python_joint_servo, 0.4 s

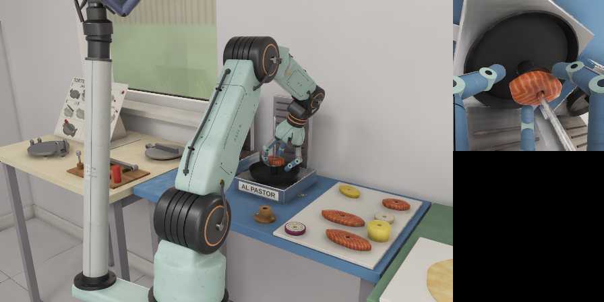R joints 6 24 85 28 61 -97, 544 41 102, 9 39 -92, 20 90 40, 65, tips 0 -39 146, 36 19 146, -37 20 146. Torso joints 194. Base. Camera -677 -420 580, 84 45 -32, 46 -89 -2
arm.servo_j([0.108, 0.413, 1.481, 0.491, 1.067, -1.699])
arm.gripper.move(0.065)
arm.move_thumb(0.000, -0.039, 0.146)
arm.move_index(0.036, 0.019, 0.146)
arm.move_middle(-0.037, 0.020, 0.146)
torso.move(0.194)
base.move(0.000, 0.000, 0.000)

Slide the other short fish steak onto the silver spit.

arm.servo_j([0.118, 0.399, 1.471, 0.486, 1.092, -1.696])
arm.gripper.move(0.071)
arm.move_thumb(0.000, -0.044, 0.147)
arm.move_index(0.037, 0.021, 0.147)
arm.move_middle(-0.038, 0.022, 0.146)
